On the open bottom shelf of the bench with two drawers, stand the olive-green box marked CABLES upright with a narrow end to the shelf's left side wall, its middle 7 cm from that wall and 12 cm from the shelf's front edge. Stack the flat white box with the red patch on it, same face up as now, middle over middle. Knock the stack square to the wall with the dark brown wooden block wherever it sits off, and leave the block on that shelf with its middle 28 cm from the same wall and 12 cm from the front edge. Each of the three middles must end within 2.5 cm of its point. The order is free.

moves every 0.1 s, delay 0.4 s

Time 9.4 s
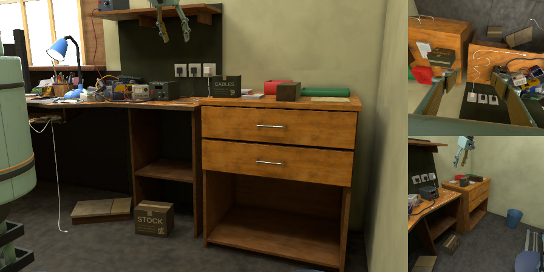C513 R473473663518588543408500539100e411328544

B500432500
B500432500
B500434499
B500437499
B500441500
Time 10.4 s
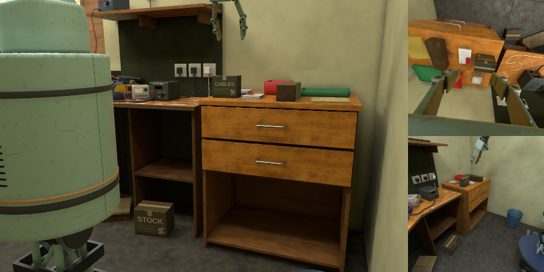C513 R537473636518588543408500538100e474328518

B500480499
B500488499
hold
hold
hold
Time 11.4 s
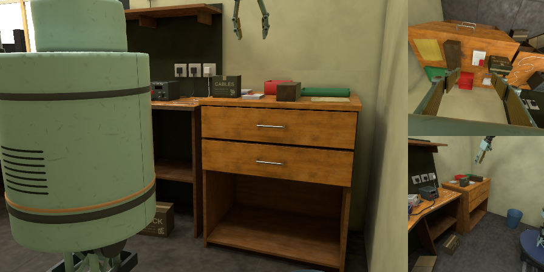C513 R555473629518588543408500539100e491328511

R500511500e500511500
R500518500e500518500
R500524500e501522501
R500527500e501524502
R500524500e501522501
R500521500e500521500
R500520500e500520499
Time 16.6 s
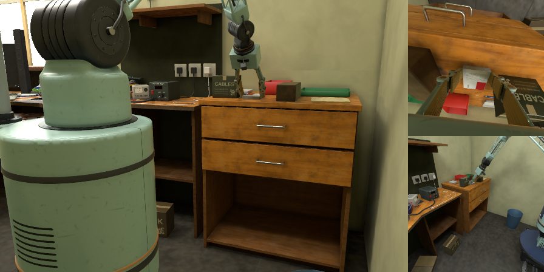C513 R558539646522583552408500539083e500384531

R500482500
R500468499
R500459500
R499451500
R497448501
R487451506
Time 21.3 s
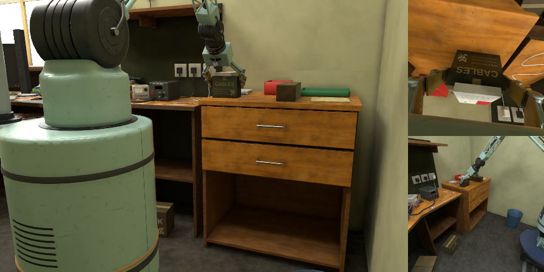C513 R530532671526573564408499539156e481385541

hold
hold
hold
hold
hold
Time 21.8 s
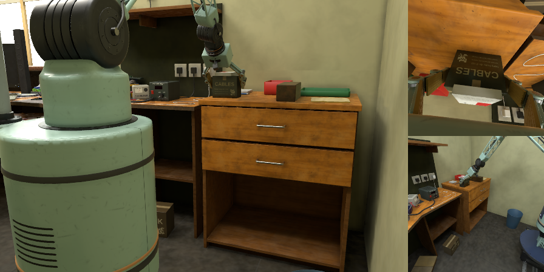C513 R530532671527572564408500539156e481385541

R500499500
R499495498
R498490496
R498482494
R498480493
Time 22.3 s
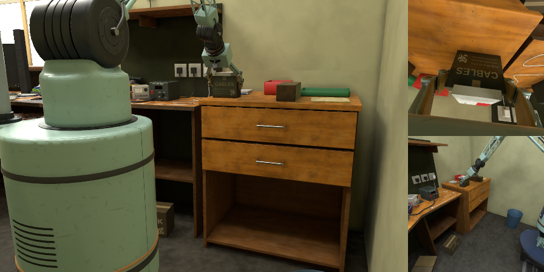C513 R530532671527572564408500538127e481385541

R498482493
R498487495
R499493497
hold
hold
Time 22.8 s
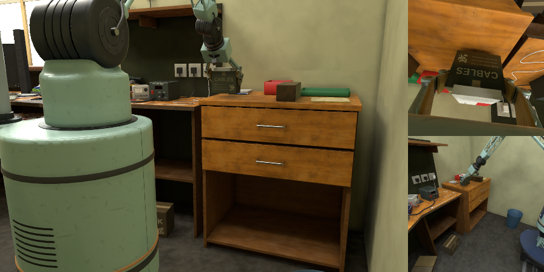C513 R529525668527572564408500539127e479380536

hold
R497498492
R494498483
R489497470
R486499460
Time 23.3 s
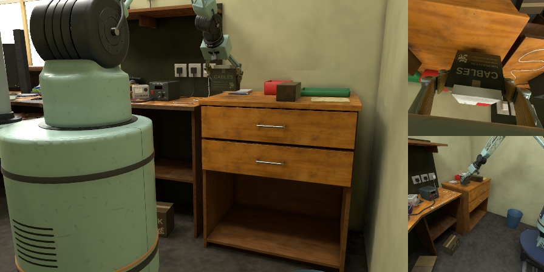C513 R529523668527572564408500539127e479378535

R484498451
R483498448
R483499446
R483500446
R483501447
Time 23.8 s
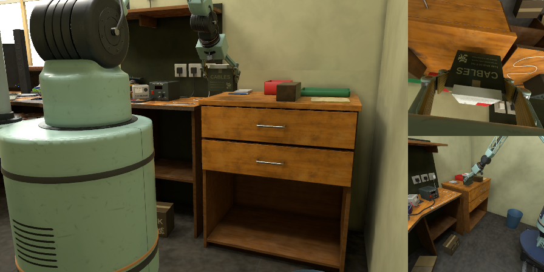C513 R522522651527571565408500538127e476370527

R483504448
R485516452
R487529458
R492543470
R497550481
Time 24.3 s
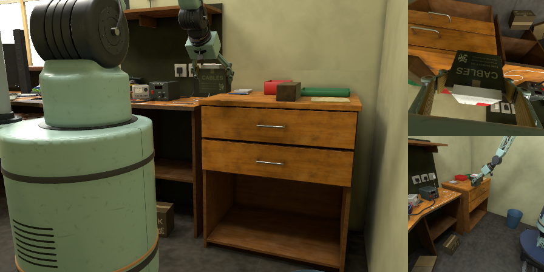C513 R512523623527571565408500538127e471359515

R501556491
R502556497
R502556498
R502555499500501500500
R502554499
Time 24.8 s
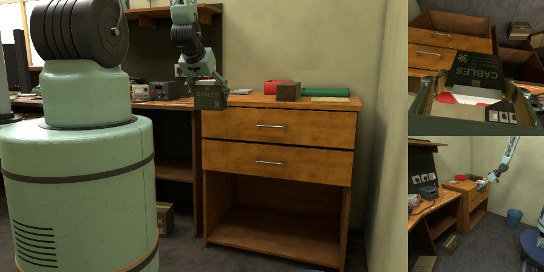C513 R508545610527571565408500538127e476370527

R502555499
R503555498
R502556498
R502555498
R502554499
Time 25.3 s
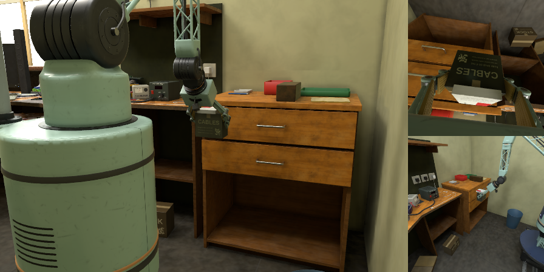C513 R509574609527572564408500539127e484396548

R502555499
R502555499
R502555498
R502554498
R502555498
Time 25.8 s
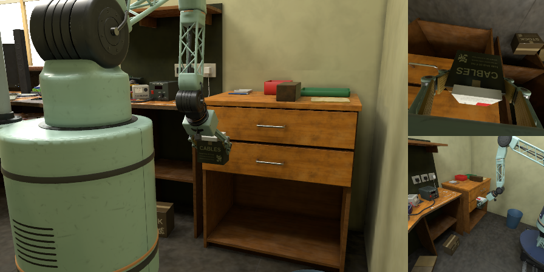C513 R510604609527572564408500539127e490426563

R502554499
R502554498
R503555498
R503555498
R502554499
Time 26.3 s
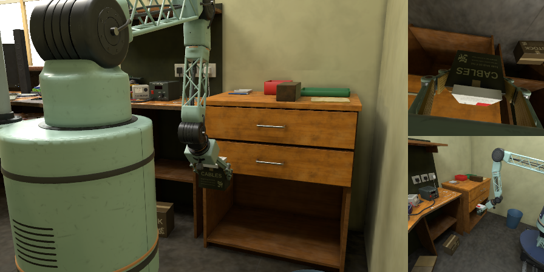C513 R511631609527572564408500539127e494451570

R502554499
R502554498
R502554498
R502554498
R503554501
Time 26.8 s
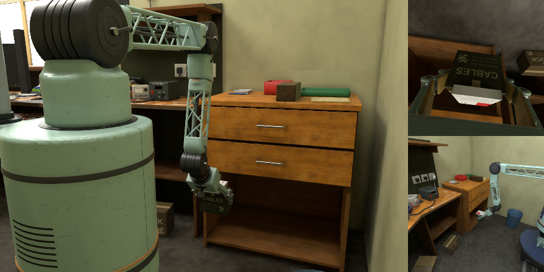C513 R513664609527571564408500539127e497487573

R505552506
R508548516
R512541526
R514529533
R514518535
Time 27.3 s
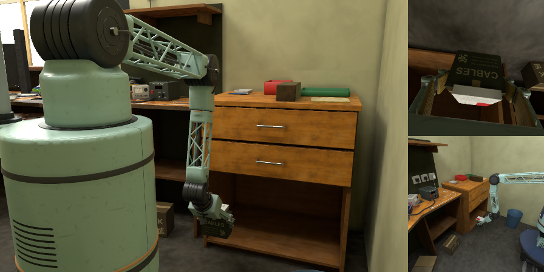C513 R515694609527571564408500539127e498516570

R512508528
R508502520
R504498510
hold
hold
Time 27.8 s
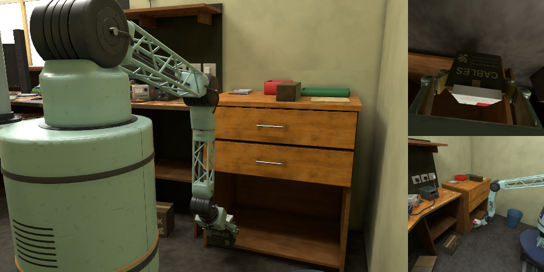C513 R522709625527572564408500539127e497531567

hold
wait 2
R503500507
R506502515
R510503524
R512503531
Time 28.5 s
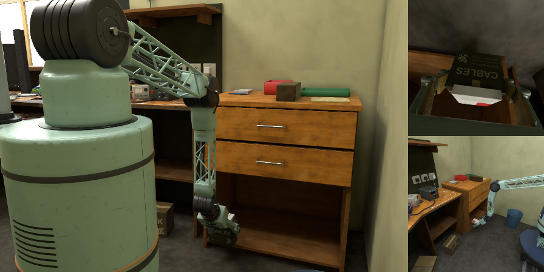C513 R523709627527572564408500539127e497531567

R515504539
R517504544
R518504545
R518503543
R515502537501499500500
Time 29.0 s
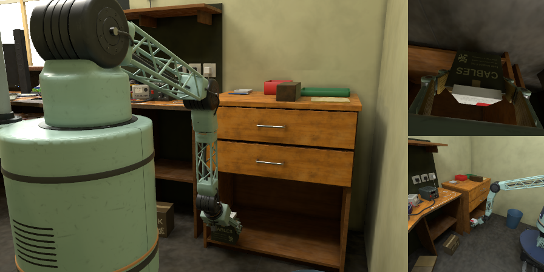C513 R528711639527572564408500539127e497535565

R512502529
R508502521
R505504513
R503505507
R503507505
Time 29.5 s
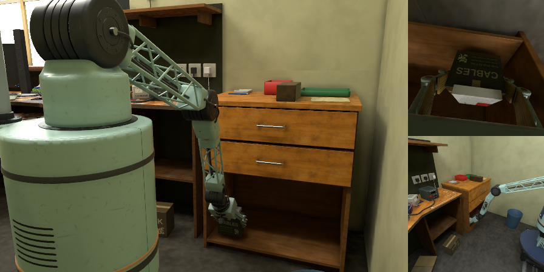C513 R537714661526573563408500538127e496546562

R502508502
R501507501
R500504500
hold
hold
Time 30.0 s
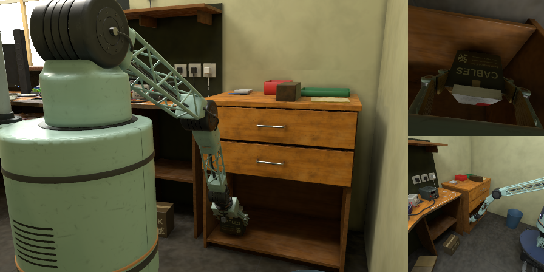C513 R539718667526573564408500538127e495555558

hold
R500500500500500500516
hold
hold
hold
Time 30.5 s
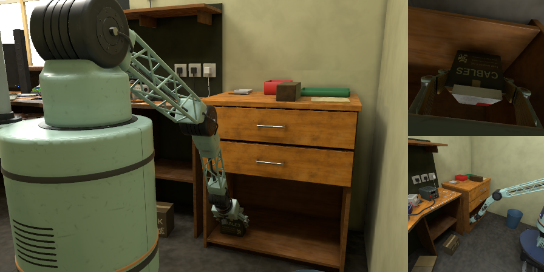C513 R540719667526572564408500538127e495556558

hold
hold
R499500499
R497498494
R495495487
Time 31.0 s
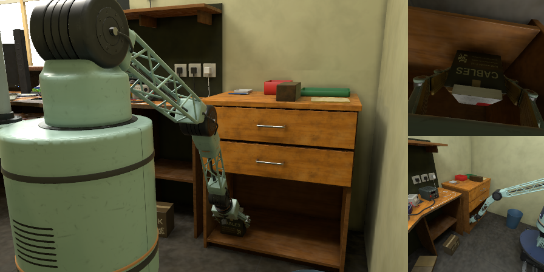C513 R540719667526572564408500538143e495557558

R491491477
R487489469
R484486462
R483485458
R483484456
R483485457
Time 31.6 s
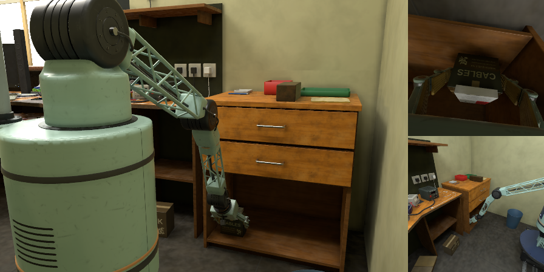C513 R536716660527572565408500538143e496546562

R484486460
R487488467
R490493476
R493495485
R496498492
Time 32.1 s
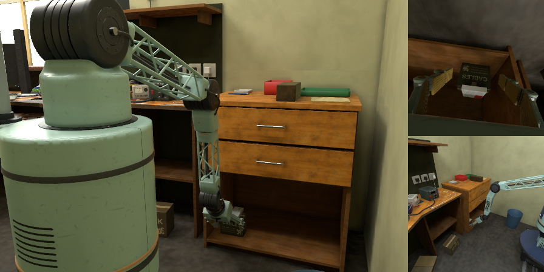C513 R527708637527571565408500538143e498529567

R499499497
hold
hold
R499495494
R499487486
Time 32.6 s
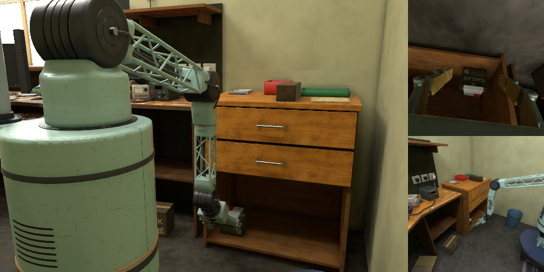C513 R523704628527572564408500538143e498526568

R499477476
R499470470
R500461468
R503456470500500500477
R507451475
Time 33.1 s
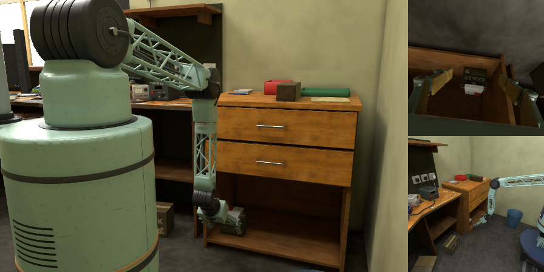C513 R522699622527572564408500538143e500520568

R511449481
R514447488
R516446492
R518445494
R518445495
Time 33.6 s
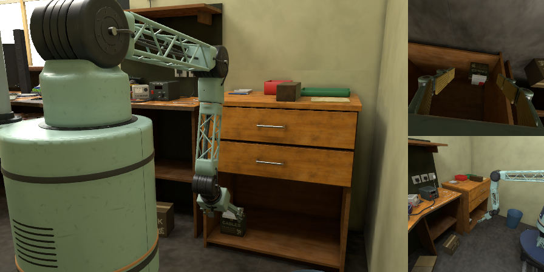C513 R524675607527572564408500538121e509498568

R518445496500501500500
R517445496
R517445495
R518445495
R518445495
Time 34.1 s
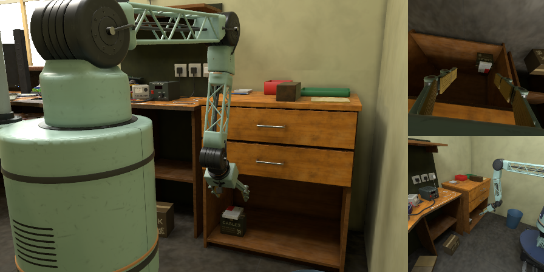C513 R533646603527572564408500539120e517468563

R518445495
R518445495
R517445496
R517446495
R518445495
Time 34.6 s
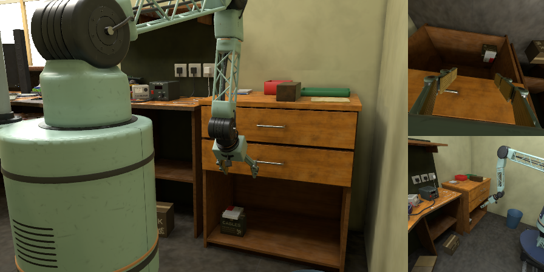C513 R542617600527572564408500539120e522439552

R518445495
R518445495
R517445494
R517445494
R518445495
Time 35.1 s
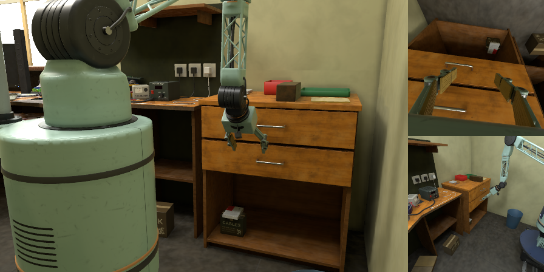C513 R551588597527572564408500539120e523410537

R517445496
R518446495
R518446496
R520446500
R522448504
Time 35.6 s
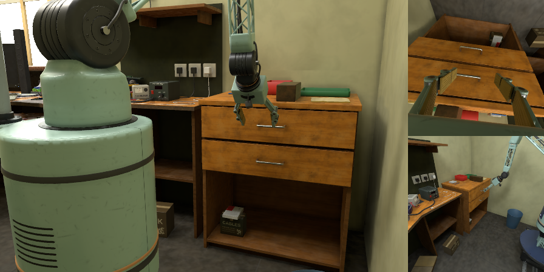C513 R559562594527572564408500539120e520388522

R525452512
R528455519
R531463528
R533471535
R533481542
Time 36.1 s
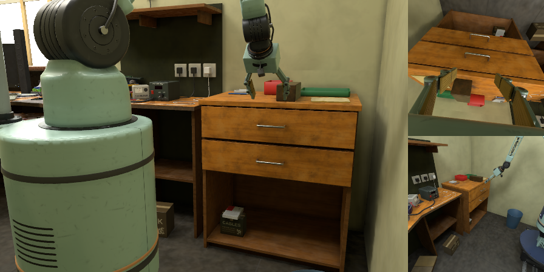C513 R571531594527572564408500539120e512365501

R531487545
R528494545
R525498542
R518500532
R512500522
